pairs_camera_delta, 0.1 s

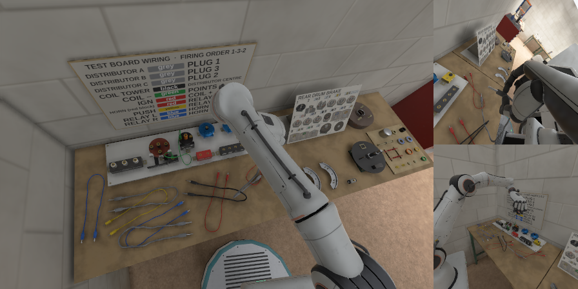R 151 -1 706, -3 53 85, 97 -18 15, 0, tips 22 51 155, 29 78 157, 10 63 92, -15 60 82, -31 58 74. Base. Camera 989, 11 -43 -89

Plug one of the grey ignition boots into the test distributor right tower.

position x=+3 y=-21 z=-52 rotation rx=-1.2 ry=-5.4 rz=-8.7 grip=+1 thumb thumb_x=+6 thumb_y=+20 thumb_z=-11 index index_x=+1 index_y=-18 index_z=-12 middle middle_x=+0 middle_y=+0 middle_z=-1 ring ring_x=+0 ring_y=+1 ring_z=-1 little little_x=+1 little_y=+0 little_z=+0 | base forward=+0 left=+0 turn_left=+0.0
